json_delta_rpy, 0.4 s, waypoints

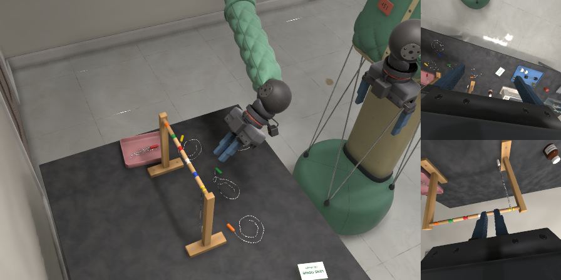R 954 188 278, 71 -1 -71, 1 100 0, 16. L 638 376 449, 0 0 -100, 0 100 0, 110. Camera 1383 794 1145, -37 -57 -74, -86 50 4

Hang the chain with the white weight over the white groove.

{"right": {"position": {"x": 13.3, "y": 56.0, "z": 23.6}, "rotation": {"roll": 0.1, "pitch": -0.3, "yaw": -3.5}}, "left": {"position": {"x": -0.2, "y": 0.3, "z": -0.1}, "rotation": {"roll": 0.0, "pitch": -0.1, "yaw": 0.0}}}
